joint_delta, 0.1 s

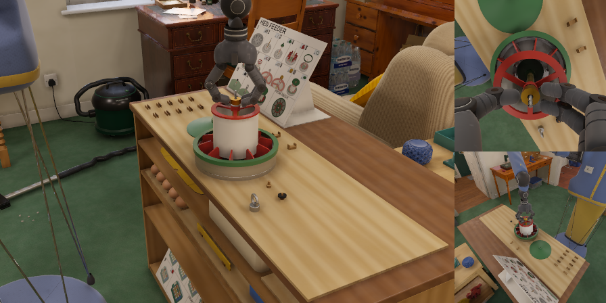R joints 111 45 -129 120 -63 2 -169, 641 -269 186, 0 1 -100, 87 -49 0, 30, tips 0 -27 159, 15 25 160, -15 26 160. Torso joints 786. Base. Camera 66 -1439 706, 38 81 -46, 90 -43 -1

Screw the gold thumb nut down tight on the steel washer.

R498500501498500499507491t500504500i500496500m500495500 B500500500
